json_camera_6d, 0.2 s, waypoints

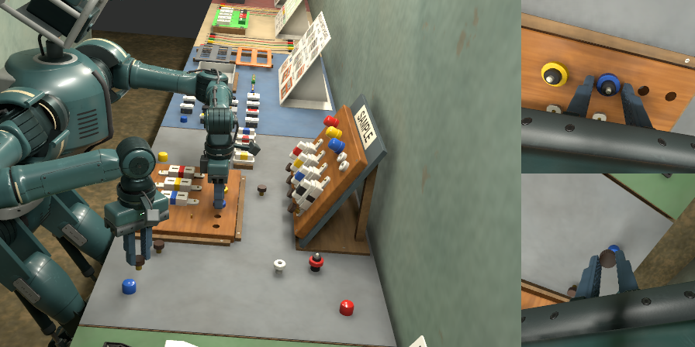R -235 157 1159, -7 89 45, -75 26 -61, 21. L -102 63 1496, -3 89 46, -1 46 -89, 39. Base. Camera 1595, 8 -88 -46
{"right": {"position": [-0.235, 0.157, 1.159], "rotation": [0.660, 0.382, -0.646, -0.748, 0.256, -0.613], "gripper": 0.021}, "left": {"position": [-0.102, 0.063, 1.496], "rotation": [0.999, 0.032, 0.001, -0.014, 0.459, -0.888], "gripper": 0.039}, "base": [0.000, 0.000, 0.000]}

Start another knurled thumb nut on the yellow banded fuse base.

{"right": {"position": [-0.237, 0.129, 1.200], "rotation": [0.831, 0.311, -0.462, -0.552, 0.352, -0.756], "gripper": 0.000}, "left": {"position": [-0.100, 0.049, 1.489], "rotation": [0.999, 0.032, 0.002, -0.013, 0.459, -0.888], "gripper": 0.039}, "base": [0.000, 0.000, 0.000]}
